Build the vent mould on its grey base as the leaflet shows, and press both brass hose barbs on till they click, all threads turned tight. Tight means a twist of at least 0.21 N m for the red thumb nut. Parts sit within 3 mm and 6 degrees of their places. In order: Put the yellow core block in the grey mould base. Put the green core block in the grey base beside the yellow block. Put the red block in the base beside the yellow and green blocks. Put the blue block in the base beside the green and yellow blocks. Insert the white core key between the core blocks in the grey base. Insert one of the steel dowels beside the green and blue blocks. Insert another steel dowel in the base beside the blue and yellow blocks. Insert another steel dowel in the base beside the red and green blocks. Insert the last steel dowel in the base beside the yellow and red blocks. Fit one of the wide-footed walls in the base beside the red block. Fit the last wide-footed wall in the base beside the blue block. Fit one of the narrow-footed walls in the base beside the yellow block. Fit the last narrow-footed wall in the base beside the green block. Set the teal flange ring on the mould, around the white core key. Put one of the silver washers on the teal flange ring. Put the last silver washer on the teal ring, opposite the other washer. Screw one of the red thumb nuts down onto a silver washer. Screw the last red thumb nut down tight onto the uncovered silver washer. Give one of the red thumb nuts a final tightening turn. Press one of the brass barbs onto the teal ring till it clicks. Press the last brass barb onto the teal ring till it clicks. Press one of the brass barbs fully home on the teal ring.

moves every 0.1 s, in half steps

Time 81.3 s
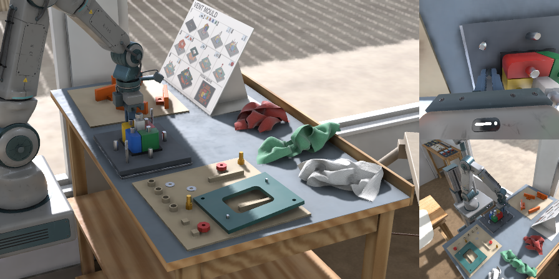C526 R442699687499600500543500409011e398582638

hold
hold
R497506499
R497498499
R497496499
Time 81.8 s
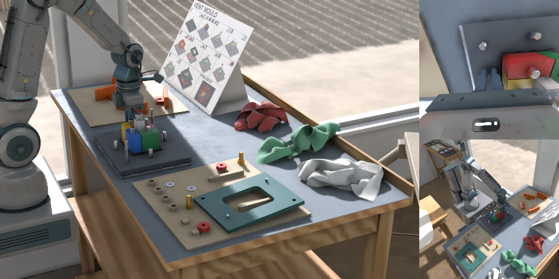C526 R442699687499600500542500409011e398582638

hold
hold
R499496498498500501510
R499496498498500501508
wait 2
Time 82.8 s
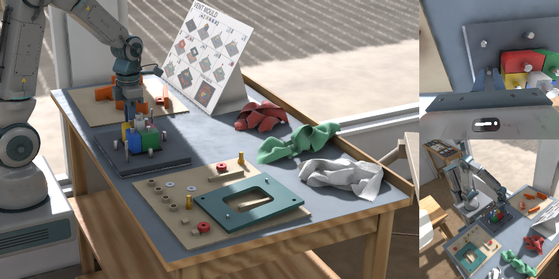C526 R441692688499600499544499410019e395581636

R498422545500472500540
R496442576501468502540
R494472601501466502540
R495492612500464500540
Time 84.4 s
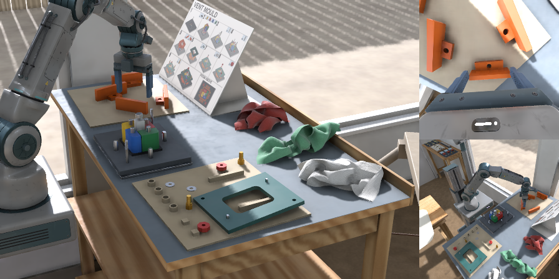C526 R439691742499600500592501460096e413597665

R500518500
R501536502500502500500
R499550503
R501548502
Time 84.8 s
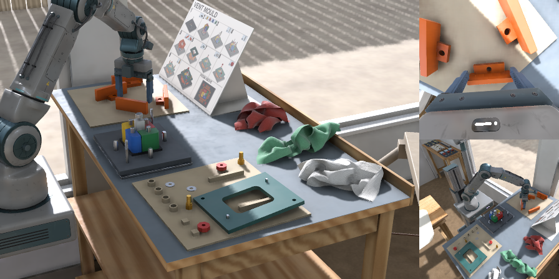C526 R439697742499600500591501459096e414599667

R499540498
R500530500
hold
R500506500
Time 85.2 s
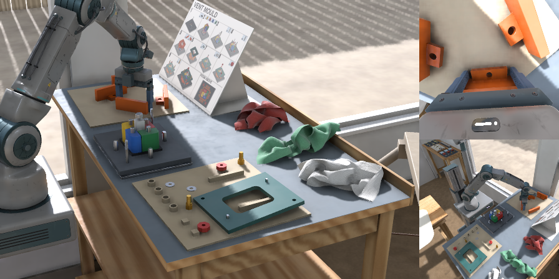C526 R438703742499600500591501459096e415601669

R500500500
R500500500500500500460
R500498500500500500460
R500500500500500500460
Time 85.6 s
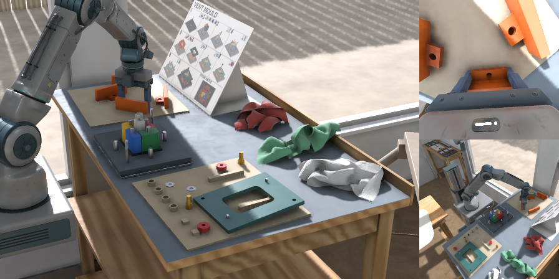C526 R438703742499600500591501459079e415601669

R500500500500500500490
R500500500500500500490
R500500500500500500490
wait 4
R499476498
R501450497500504500500
R508422483500514500500
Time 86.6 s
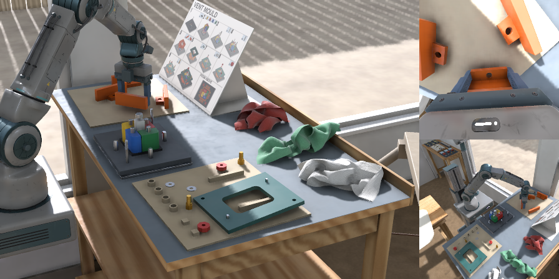C526 R439697742499600500591501458079e414599668

R516412467500522500500
R529422437500526500500
R538442413500528500500
R544462397498528501500
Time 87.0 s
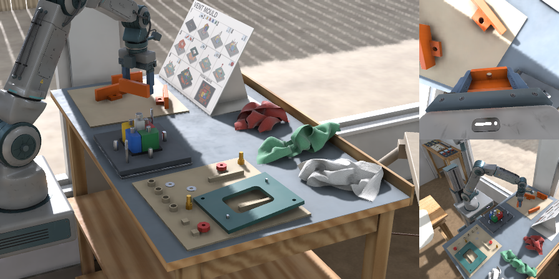C526 R445684729499600501582501442079e410591657

R546470397498528501500
R547474394498528501500
R547474394500528500500
R547474394500528500500
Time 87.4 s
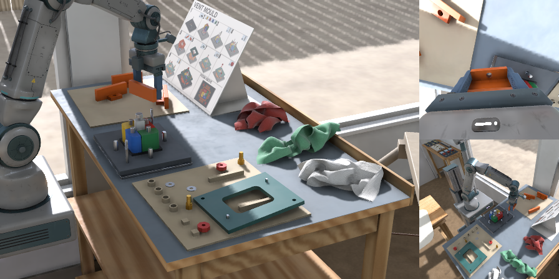C526 R454678708499600501569501428079e405585645

R545474395498528501500
R548474396498528501500
R546476397497528499500
R544494402499528498500
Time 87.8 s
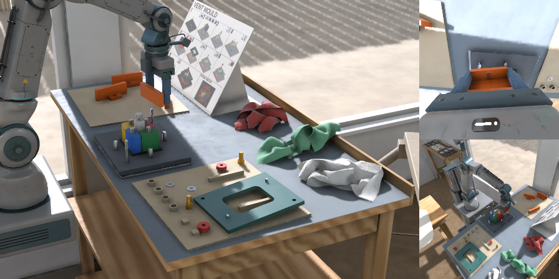C526 R463674687499600500553500415079e400582636

R536518414500526500500
R527546442500520500500
R515564469498514501500
R504562489
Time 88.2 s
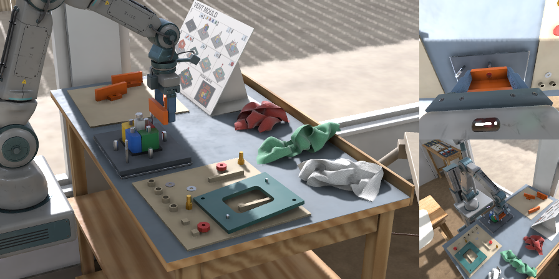C526 R468683676499600500542500409079e402582634

R501548497
R500524500
hold
R500500500
hold
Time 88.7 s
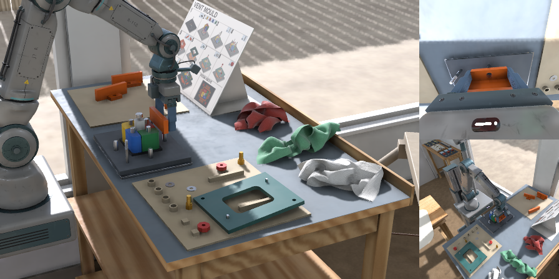C526 R468688676499600500542500409079e405583635

hold
R497514497500502500500
R492528497
R495532498500502500500
R498524501
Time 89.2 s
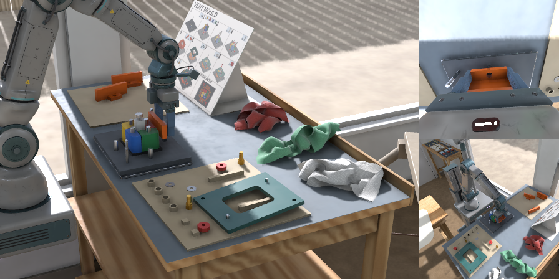C526 R467692676499600500541500409079e406584636

R499524498
R500528500
R500526500
R500518500
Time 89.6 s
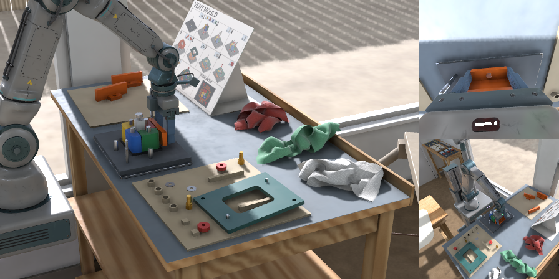C526 R467698676499600500541500409079e409585637

R499512498
R499510498
R500508500
hold
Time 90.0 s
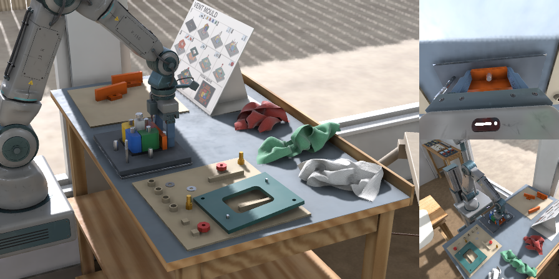C526 R467700676499600500541500409079e410585638

hold
R500500500498500501510
R500500500498500501508
hold
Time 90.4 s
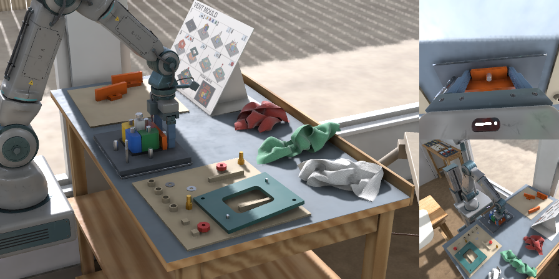C526 R467700676499600500541500409087e410586638

hold
R500488500
R500466500
R501436502502496499500
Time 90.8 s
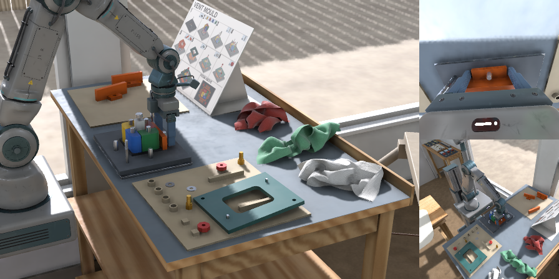C526 R467697676499600499541500409087e409585637

R499412503500490500500
R493406523501478502509
R482420554503468501500
R473448582503462501500
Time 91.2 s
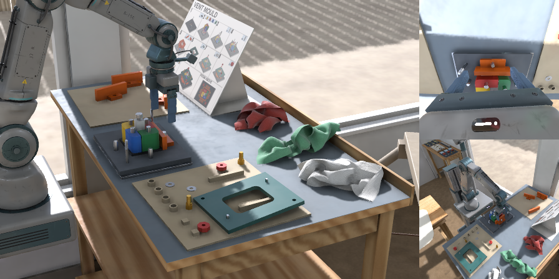C526 R465680681499600500553501415096e402582635

R467478600503460501500
R464500608503460501500
R465508609503460501500
R463508608503460501500
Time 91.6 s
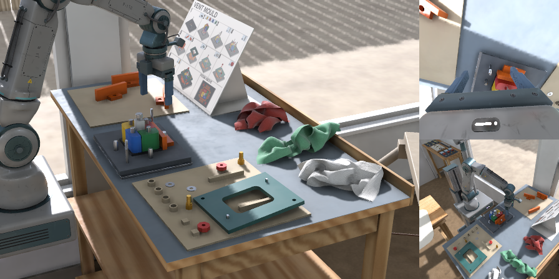C526 R459678701498600502574503433096e405584641

R463508610504460500500
R463508610504460500500
R464508608504460500500
R464508608504460500500
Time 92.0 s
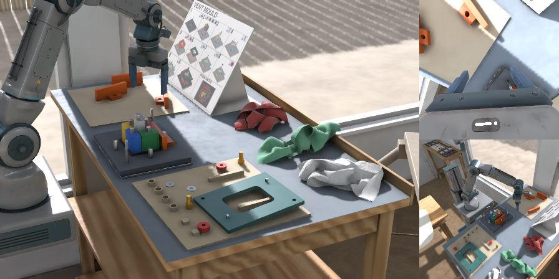C526 R451679723497600503590504456096e410589651

R463508610504458500500
R463508610504458498500
R463508610504460498500
R464508608505460498500
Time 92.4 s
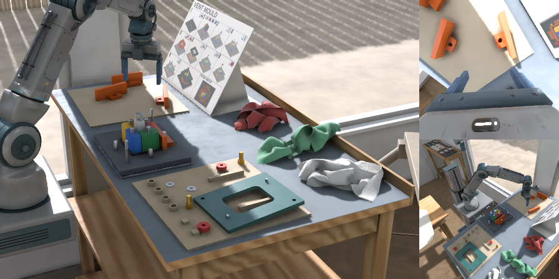C526 R444681745496600504598504483096e415597664

R463508610506460499500
R463508610506460499500
R463506610505460498500
R463506608505460498500
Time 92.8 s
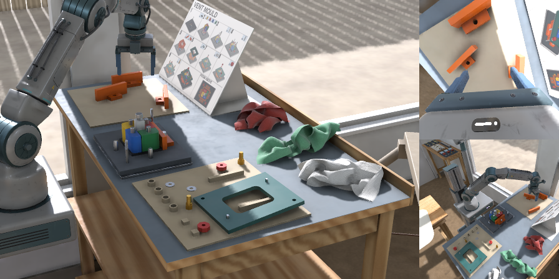C526 R437683767495600507599504511096e417609679

R463506608505460498500
R466516602505462498500
R471526592505466498500
R479534566504472498500
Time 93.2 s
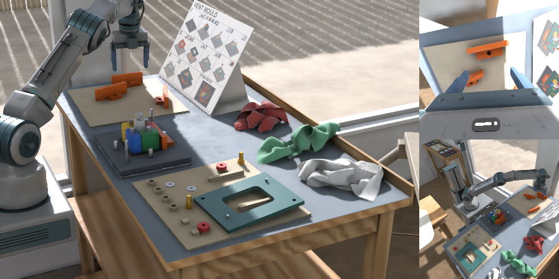C526 R430686787495600508593502537096e413628696

R488538536504482498500
R497528512502490499500
R503512501
hold
